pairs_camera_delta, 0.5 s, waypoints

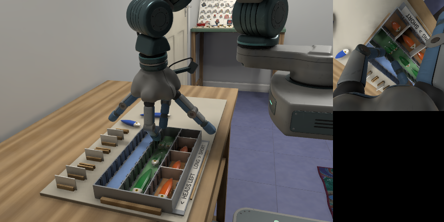R -17 42 668, 6 86 51, -31 50 -81, 29, tips 0 -24 157, 124 0 138, 0 24 158, -124 0 138. Base. Camera 370, -4 -92 -39

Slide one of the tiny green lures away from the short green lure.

position x=-8 y=+10 z=+5 rotation rx=+3.7 ry=+0.1 rz=-0.3 grip=-18 thumb thumb_x=+0 thumb_y=+10 thumb_z=+0 index index_x=-1 index_y=+0 index_z=+0 middle middle_x=+0 middle_y=-9 middle_z=+0 ring ring_x=+0 ring_y=+0 ring_z=+0 | base forward=+0 left=+0 turn_left=+0.0
